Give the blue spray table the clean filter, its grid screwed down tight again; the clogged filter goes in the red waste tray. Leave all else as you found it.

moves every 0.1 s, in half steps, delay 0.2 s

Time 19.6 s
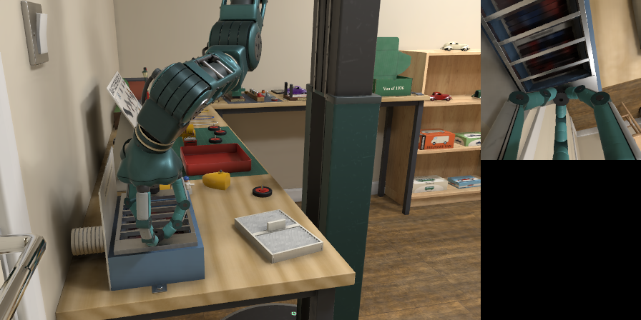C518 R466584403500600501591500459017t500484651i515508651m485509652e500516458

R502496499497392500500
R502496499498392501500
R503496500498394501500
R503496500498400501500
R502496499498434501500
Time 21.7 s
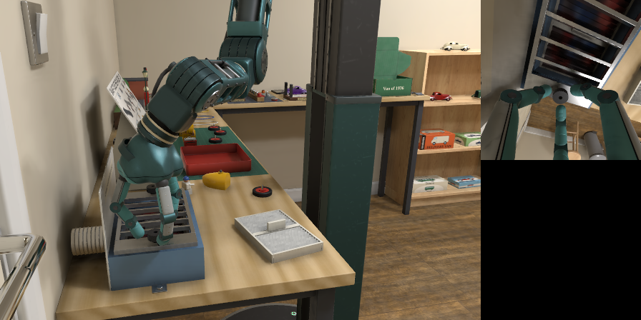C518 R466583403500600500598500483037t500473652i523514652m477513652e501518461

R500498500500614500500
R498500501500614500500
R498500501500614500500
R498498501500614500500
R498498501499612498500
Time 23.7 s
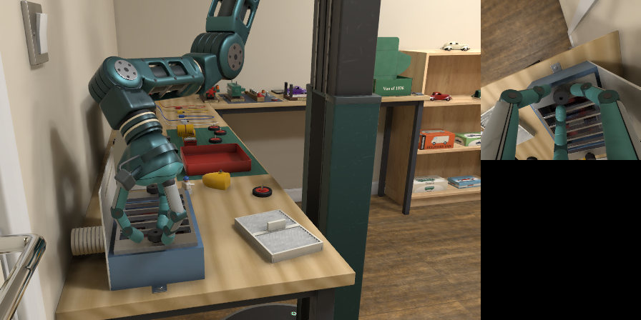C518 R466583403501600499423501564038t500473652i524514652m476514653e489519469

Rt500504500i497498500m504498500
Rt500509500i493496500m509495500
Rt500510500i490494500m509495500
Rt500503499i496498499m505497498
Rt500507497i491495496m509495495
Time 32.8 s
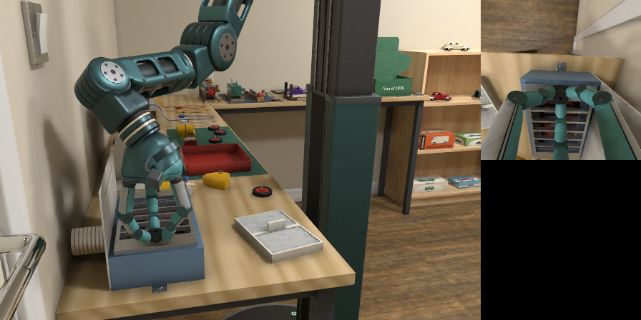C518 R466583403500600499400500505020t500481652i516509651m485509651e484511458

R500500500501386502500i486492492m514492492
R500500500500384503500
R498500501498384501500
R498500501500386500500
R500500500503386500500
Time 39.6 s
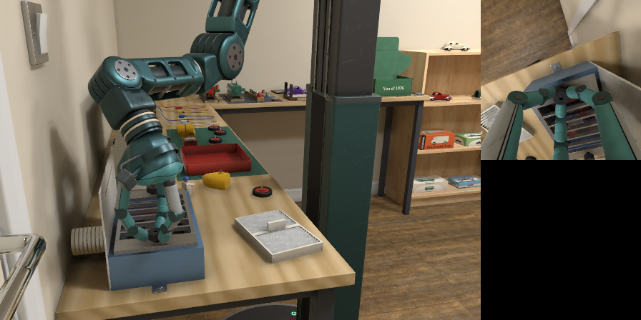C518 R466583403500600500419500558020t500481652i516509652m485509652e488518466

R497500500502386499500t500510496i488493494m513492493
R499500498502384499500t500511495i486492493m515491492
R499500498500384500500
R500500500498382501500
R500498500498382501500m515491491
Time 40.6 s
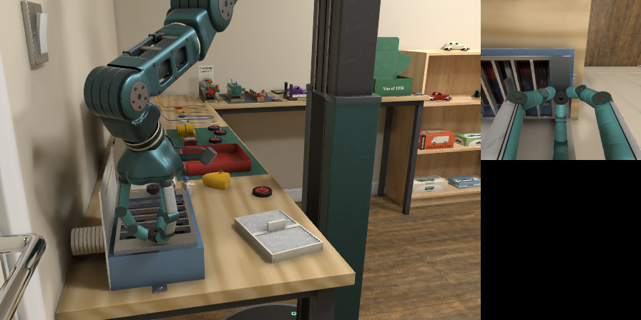C518 R466583403501600500501500400020t500481651i516509652m485508651e488498441

R500500500500384503500i485491492m514491492
R500500500501386502500
R500500500501386502500
R501500502500384500500m514490492
R501500502498386501500m514490492
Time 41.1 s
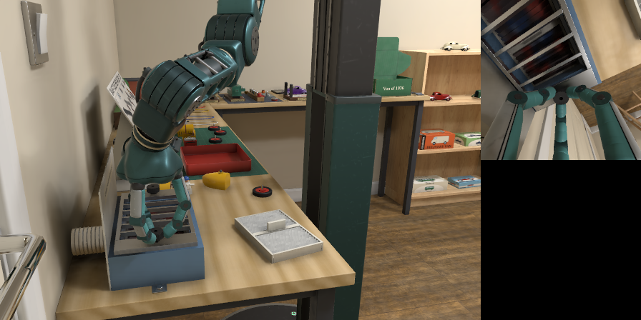C518 R466583403501600501583500444020t500481651i516509652m485509651e500515457

R501498502498386501500m514490492
R501496502500386500500m514490492
R501496502500390500500m515490492
R498496501498396501500m515490492
R497496500498430501500m515490492
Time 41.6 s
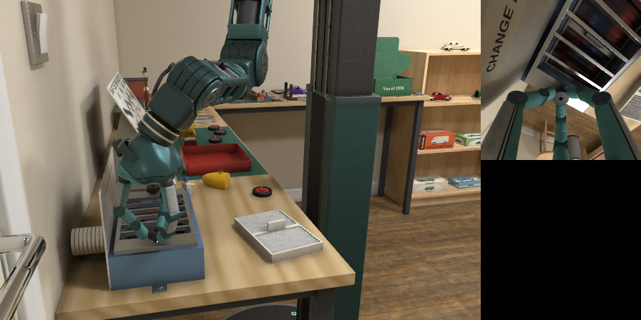C518 R466583403500600501589500546020t500481651i516509652m485509652e503525474

R497498500498472501500m515490491
Rt500509496i487492493m513490492
Rt500507497i490494495m510492494
Rm510492495
R501492502m510492495
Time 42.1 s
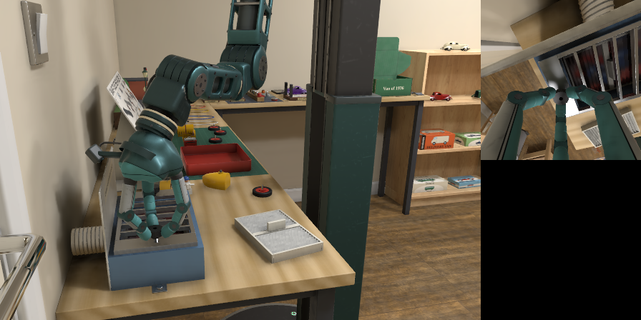C518 R466582403499600500563501577020t500482651i516509652m485509652e503526478

R507482503m510492494
R533484506502502499500m510491494
R566494510502504499500m510491494
R593500513500506500500m510491494
R606502515500508500500m510491494
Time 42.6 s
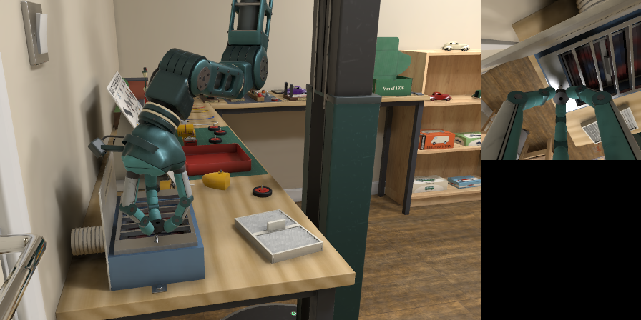C518 R473579404500600500565500576020t500481651i516509652m485509652e505527480

R609516515500508500500i489494494m511491493
R603536513500506500500t499509496i487493493m512490492
R577562511502506499500t499507497i490495495m510491494
R549580507m510491494
R525574504t499508497i488494494m511490494
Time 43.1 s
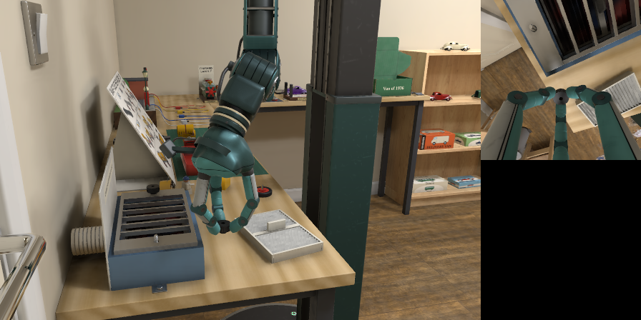C518 R498585407499600500569501572020t500481651i516509652m485509652e513528486

R508552501499500498500t499509496i486493492m513489492
R500534500i487493493m512490493
R500524500t499507497i490495495m510491494
R500514500m510491494
Rm510491494
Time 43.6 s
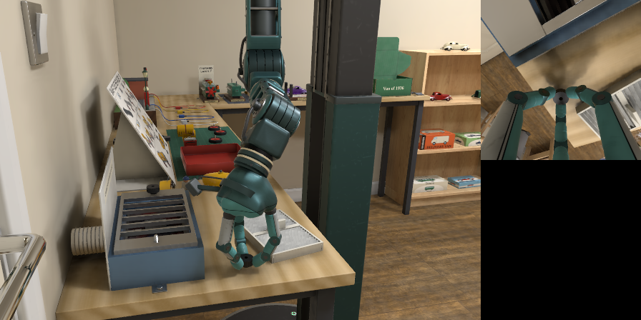C518 R503600408500600500570500571020t500481651i516509651m485509652e514528485

Ri489494495m511491494
Rt499509496i487493494m512490493
Rt499508497i488494495m511491494
Rt500503499i495497498m505496498
Rt500499500i501500500m499500500
Rt500499500
Rt500498500i501501500m499501500
Rt500498500i502501500m498501500
R500500500t500495500i504502500m496503500
Rt500495500i505503500m494504500
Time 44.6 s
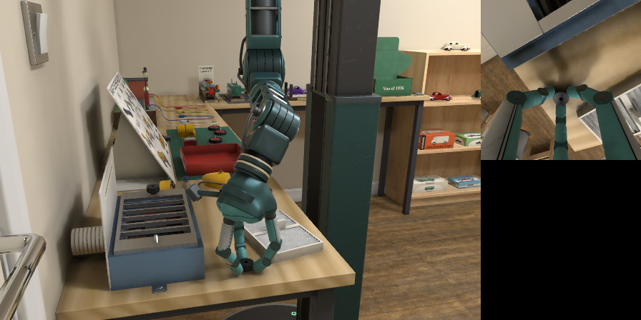C518 R503601408500600500570500572025t500479652i518510652m483510652e514528485

hold
Rt500498500
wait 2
R500498500
R500484500
R500466500
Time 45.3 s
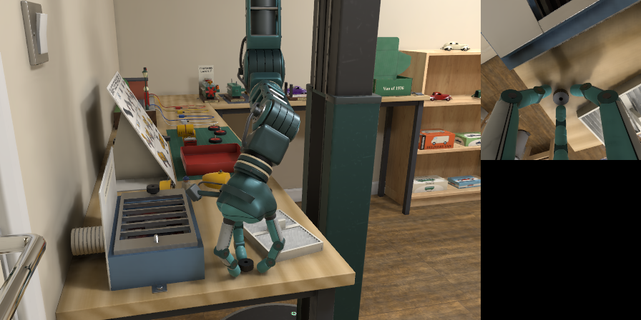C518 R503601408500600500570500572037t500474652i523513652m477513652e514528485

R500450500
R500438500
R500438503
R501448502
R500468500
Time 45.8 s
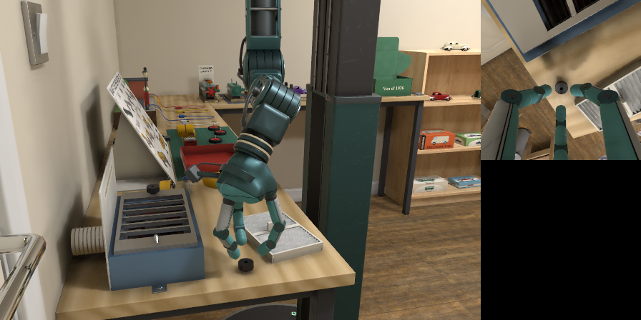C518 R503589408500600499570501571037t500474652i523513652m477514652e514529487

hold
hold
hold
hold
hold
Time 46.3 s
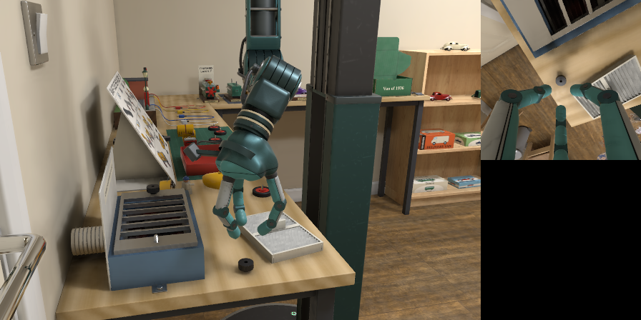C518 R503583408500600500570500572037t500474652i523513652m477514652e514529487

B498500497
B491500487
B480501470
B469501454
R505498504 B460502443
B455503435
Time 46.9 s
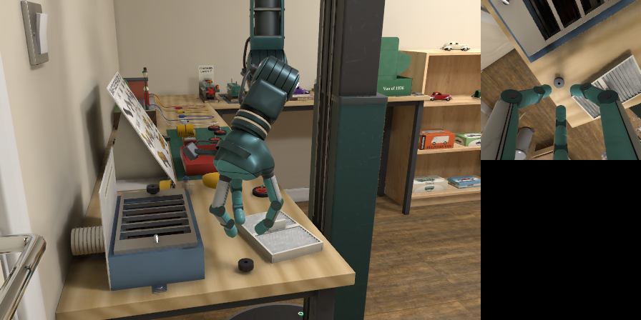C518 R502584411500600500575500566037t500474652i523513652m477514652e520529489

B454503433
B456503437
B461502445
B470501458
B482501474
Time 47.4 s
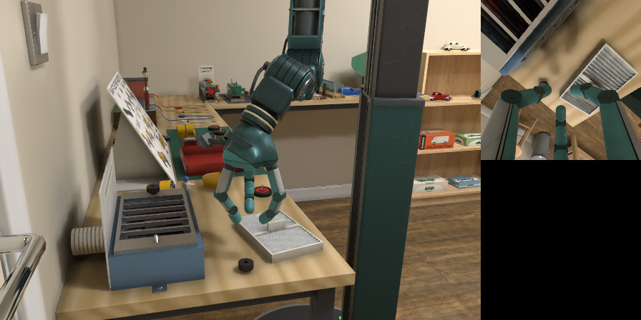C518 R505583422499600500589500546037t500474652i523513652m477514652e540529493

R497500500 B493500489
hold
hold
hold
hold
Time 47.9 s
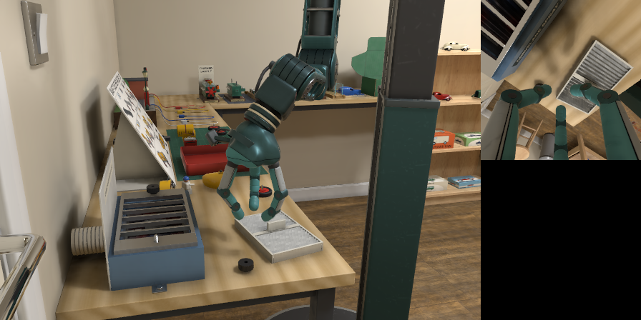C518 R505583423500600500591500542037t500474652i523513652m477514652e544529493

hold
hold
hold
hold
hold
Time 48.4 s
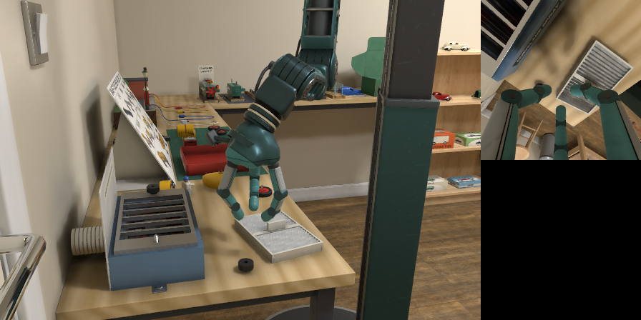C518 R506583423500600500591500542037t500474652i523513652m477514652e544529493

R476496515500522500500
R449494532500548500500
R425490546500568500500
R410490557500580500500
R403488560500586500500
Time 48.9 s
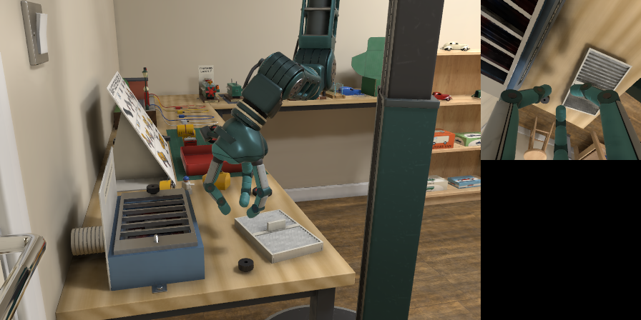C518 R496582429500600500599500512037t500474652i523513652m477514652e541528491

R403488560502588499500
R404488559503588500500
R404488559501588502500
R404488559501586502500
R409492555503580500500
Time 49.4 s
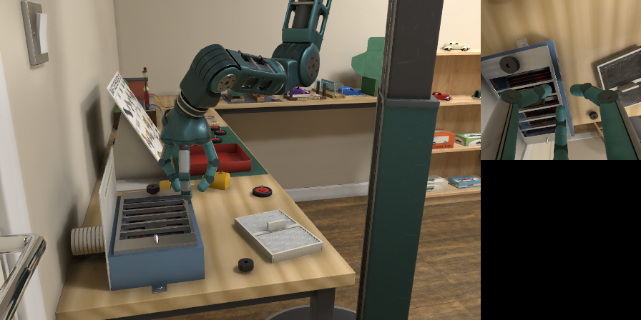C518 R470579445500600499577499436037t500474652i523513652m477514652e527524484

R431504542503560500500
R460516526501540502500
R484520512500532500500
R497516502500534500500
R500512500501546502500
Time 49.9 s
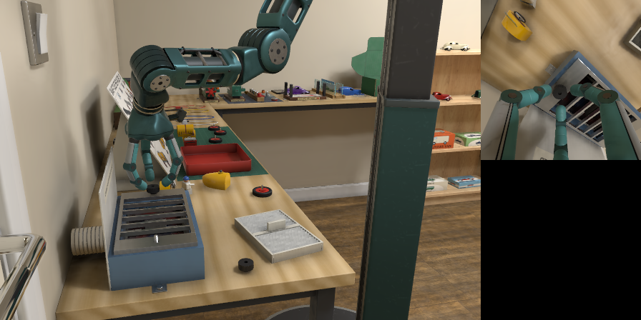C518 R455581455500600500534500406037t500474652i523513652m477514652e512516479

R500508500500558500500
R499504498500566500500
R499504498500566500500
R498504501500558500500
R501502502500548500500
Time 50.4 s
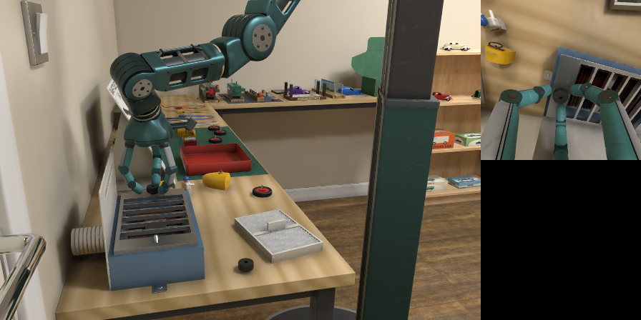C518 R454584455500600500476500403037t500474652i523513652m477514652e503508475

R500500500500528500500
hold
hold
hold
R500500500500500500500
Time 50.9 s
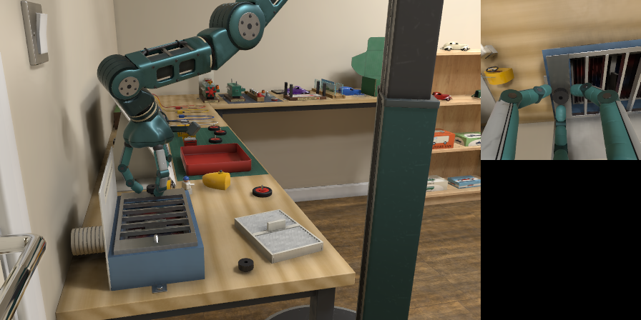C518 R454584455500600500460500409037t500474652i523513652m477514652e499505474

Rt500501500i499499500m502499500
Rt500507500i494496500m507496500
Rt500511500i491495500m510494500
Rt500511500i490494500m510494500
Rt500502499i495497498m505497498
Rt500515491i480488486m520489486
Rt500528481i466480471m533481471
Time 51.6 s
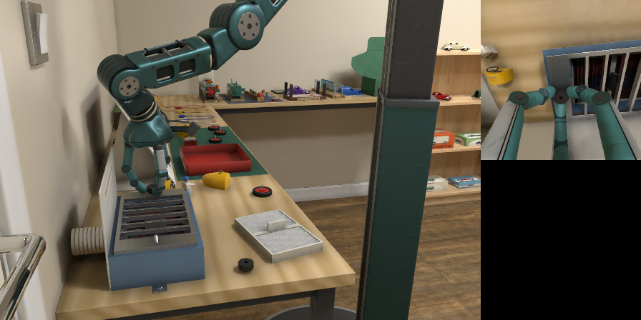C518 R454584455500600500460500408021t500481653i517510653m484509653e499505474

Rt500532477i462478464m538478464
Ri462478464
hold
hold
R502498499500478500500t500530479
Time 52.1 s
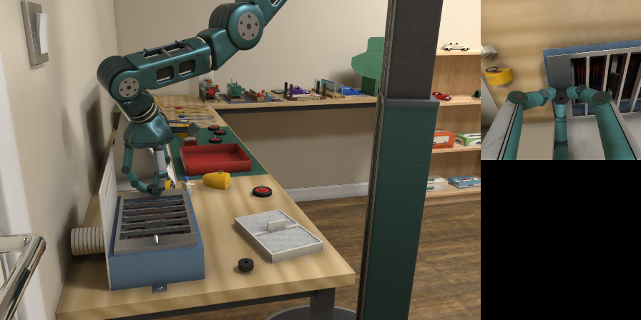C518 R454584455500600500460500409017t500483650i516509651m486508651e499505474

R502498499500452500500
R502498499500424500500
R502498499500402500500
R502498499500390500500
R503498500500388500500
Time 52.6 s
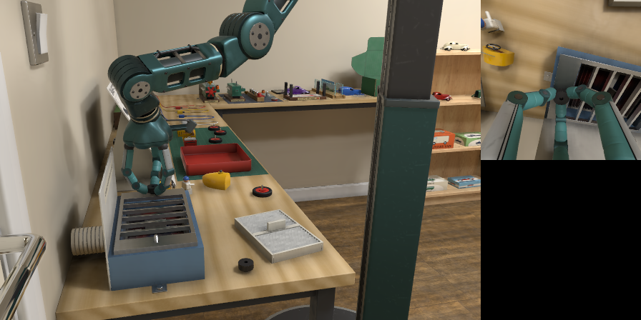C518 R454584455501600500510500401017t500483650i516509651m486508650e507512476

R503498500500388503500
R503498500500388503500
R503496500501388502500i461477463m536479466
R501496502501388502500
R501498502498392501500
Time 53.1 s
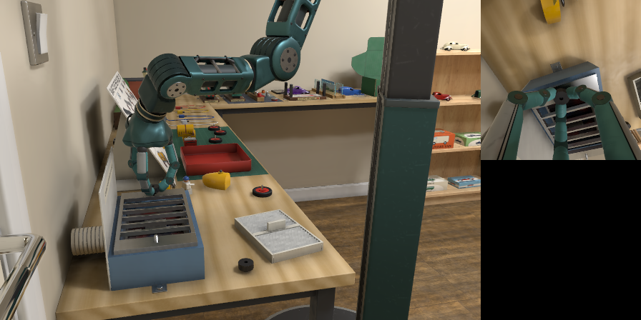C518 R455584455501600501594499467017t500483650i516509651m486508650e522523487

R500496503498398501500
R500496503498432504500
hold
hold
R498496501500500500500
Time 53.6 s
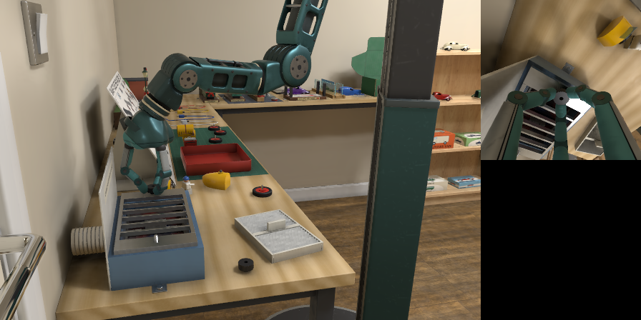C518 R455584455500600500597500526017t500483650i516509651m486508650e528526494

hold
Rt500525485i467480472m531483475
Rt500510495i485491492m513493493
R500496503500502500500t500499500i500500501m500500501
R500496503500504500500t500499500i501500500m499500500
R498496501500512500500t500499499i501501499m499500499
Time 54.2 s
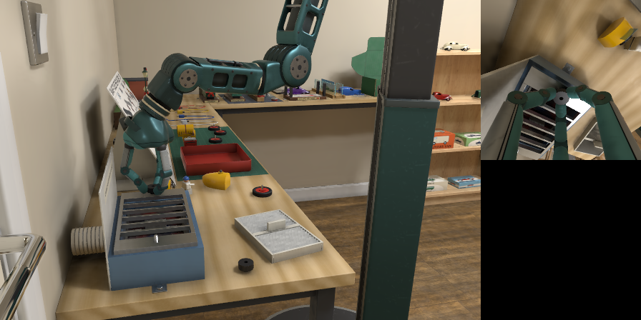C518 R455584455500600501597500525020t500482651i516509652m485509651e528526494

R498496501500544500500t500499499i501501499m499500499
R501498502500582500500t500496500i504502500m496502499
R501498502500602500500t500493501i505503500m494503500
R499498498500608500500t500494502i504503501m494503501
R500500497500610500500
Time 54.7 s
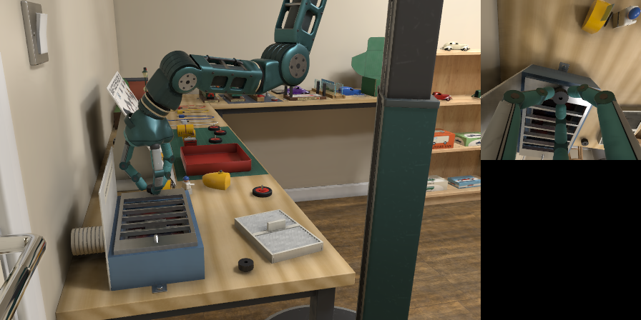C518 R455583455501600500596499474030t500477651i520512652m480511651e525524490

R499500498500610500500i502501501
R499500498500610500500
R500500500502610499500
R500500500502610499500
R498498501500610500500
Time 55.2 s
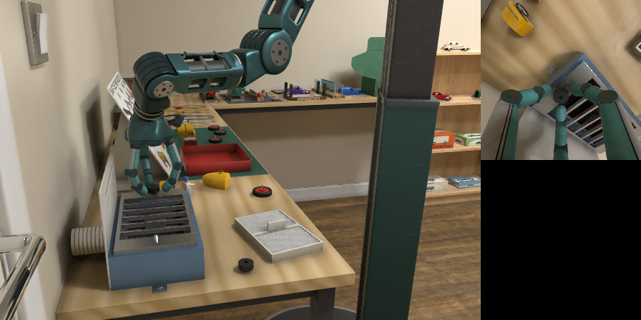C518 R455583455500600500527500404037t500473652i523514653m477513652e511515478

R498498501502610499500
R498500501500610497500
R498500501500610497500
R500500503502610499500
R500498500501610502500
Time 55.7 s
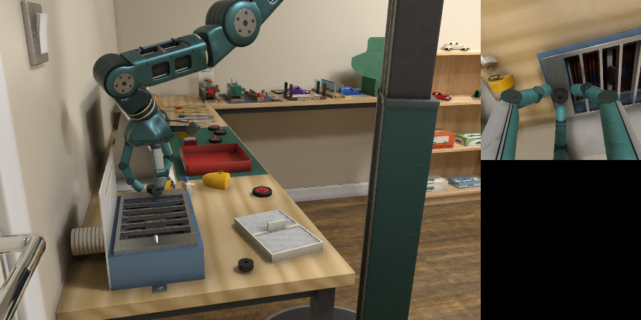C518 R455583455501600500432501427038t500473652i524514653m477513652e494500474

R501500502500610500500
R501500502500610500500
R500500503498610501500
R501502502498610501500
R501500502498610501500
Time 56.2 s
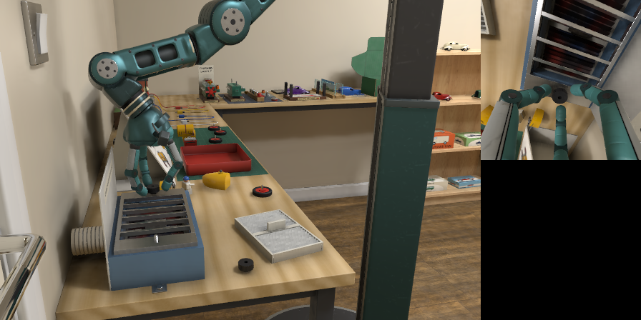C518 R454583455500600500405500531038t500473652i524514653m477513652e495506484

R503500500500610500500
R503500500500610500500
R501500502500610500500
R501500502500610500500
R503500500500610500500
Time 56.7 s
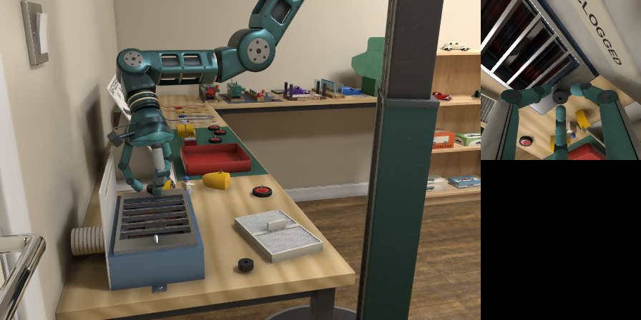C518 R454583455500600501467499595038t500473652i524514653m477513652e510519494

R503502500500610500500
R502504499500608503500
R500504497500604503500
R500502497498572501500
R499502498498530501500
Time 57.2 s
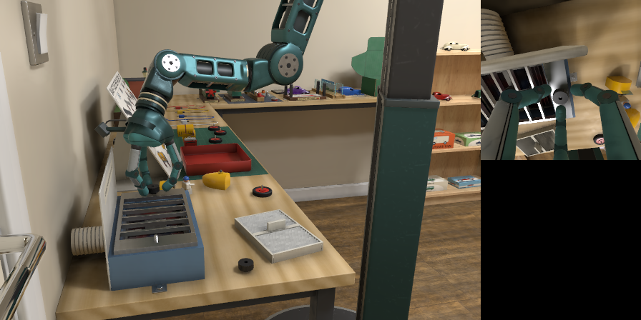C518 R455584455500600501563500578038t500473652i524514653m477514652e525526497

R500502500500508500500
hold
hold
hold
hold
hold
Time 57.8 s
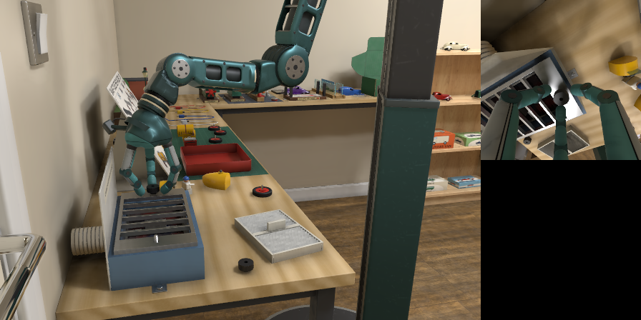C518 R455584455500600500573500568038t500473652i524514653m477513652e527526497

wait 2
Rt500503500i496498500m503498500
Rt500509500i492495500m507496500
Rt500502500i498499499m501499500
Rt500505498i493496497m506496497
Rt500503500i497498500m502499500
Rm503499501
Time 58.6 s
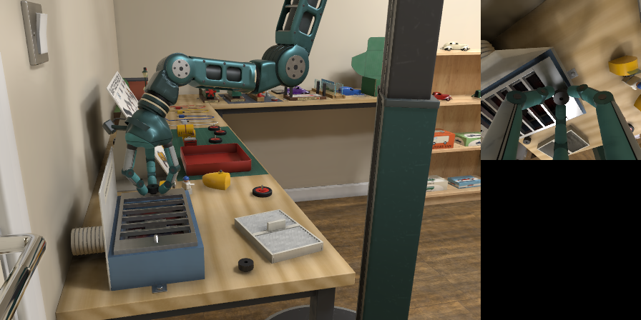C518 R455584455500600500573500568027t500478652i518511652m481511652e527526497

R502500499t500502501i502501501m497502502
R502500499t500502499i495497498m504498498
Rt500507496i489494493m510494494
Rt500510494i484491491m514492492
R502500499500486500500t500507496i488493493m510494495
R502498499502448499500t500505497i490494495m508496496
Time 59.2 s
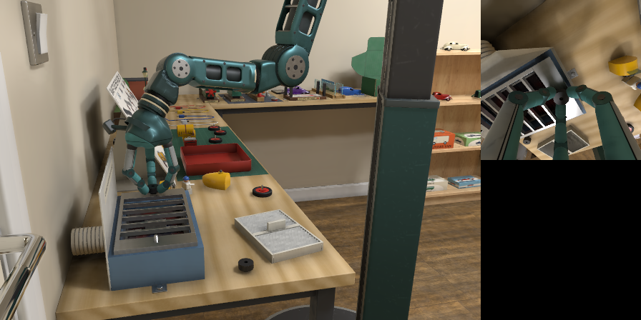C518 R455584455500600500573500568020t500482651i516509651m484509651e527526497

R501498502502412499500t500507497i488493494m509495496
R500500500500394500500t500506498i490494495m507496497
R500498500498390501500t500507497i489494494m509495496
R500498500499390498500t500508496i487493493m511494495
R500500500499388498500t500510495i485492492m512493493
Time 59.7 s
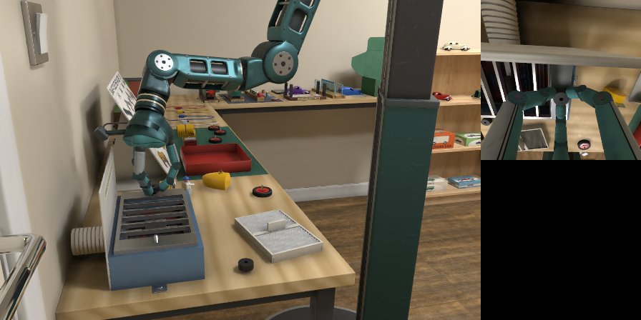C518 R455584455499600501495499600020t500482651i516509651m484509651e518523496

R500498500500388500500m512493494
R500498500500390500500t500509496
R498498501500388500500
R498498501500388500500
R498498501500388500500
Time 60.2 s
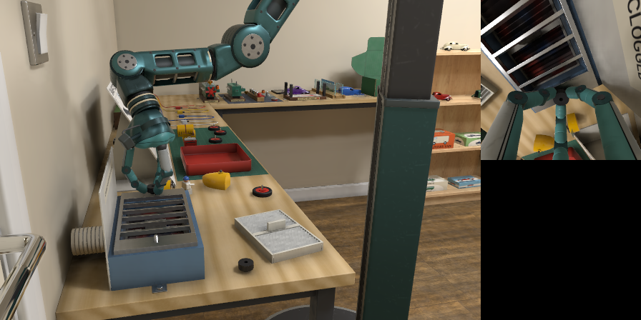C518 R455584455499600500417499556019t500482651i516509651m484509651e501512489

R497498500500390500500
R499498498500390500500
R499498498501388502500
R499498498501388502500
R499498498501388502500
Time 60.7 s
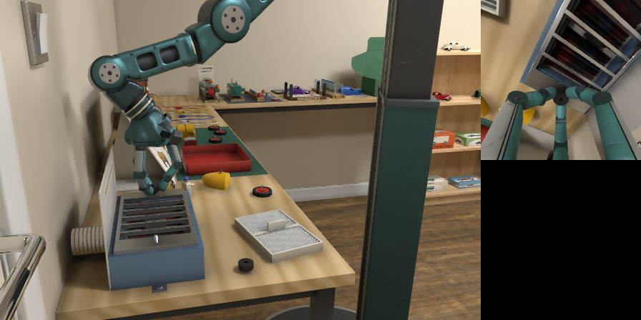C518 R455584455500600499410500457020t500482651i515509651m484509651e493500477

R499498498500390500500
R499498498500390500500
R498498497500390503500
R498498497500388503500
R499498498498388501500
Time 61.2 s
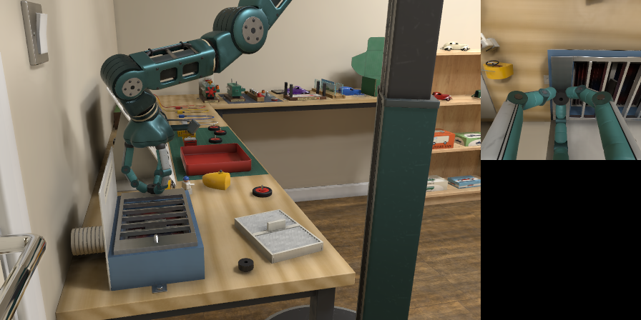C518 R455584455501600500490500400020t500482651i516509651m484509651e504510475

R500498497498388501500
R500498497498388501500
R500498497498388501500
R500498497498390501500
R500498497498390501500
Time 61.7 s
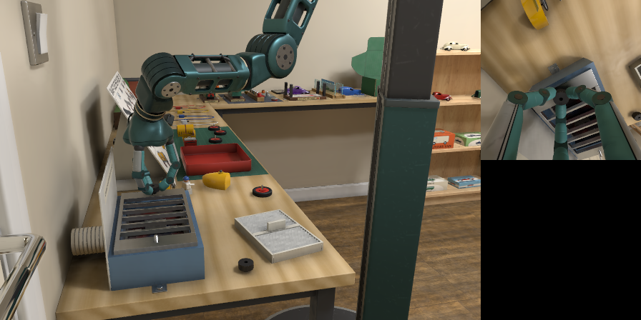C518 R455584455501600500581499441020t500482651i516509651m484509651e520522485

R502498499498392501500
R502498499498400501500
R500498497498438501500
R502498499498478501500
hold
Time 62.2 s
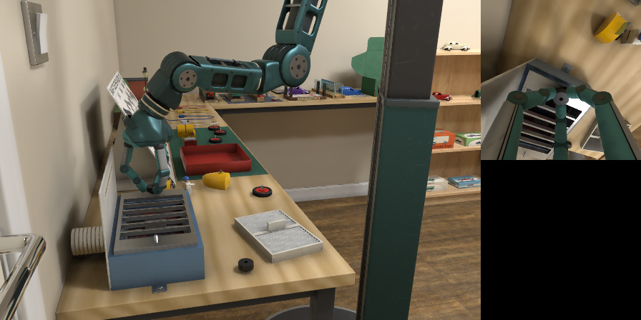C518 R455584455500600501597500525020t500482651i516509651m484509651e527526494

hold
Rt500507497i489493494m509495496
R502498499500502500500t500502499i496498498m503498499
R502498499500506500500t500499500i501500500m499500500
R502496499500514500500t500499500
R502496499502548499500t500498500i501501500m498501500
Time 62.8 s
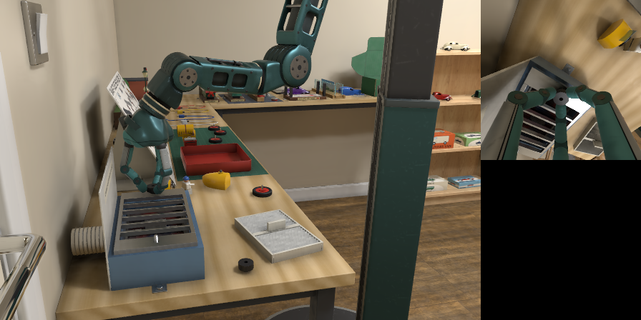C518 R455583455500600500597500525022t500481651i517510652m483510651e528526495

R502498499500586497500t500498500i501501500m498501500
R500500500500604500500t500495500i504502500m496502500
R498500501501610502500t500495500i505503500m496502500
R500500500500610500500t500496501m496502501
R500500500500610500500t500497501
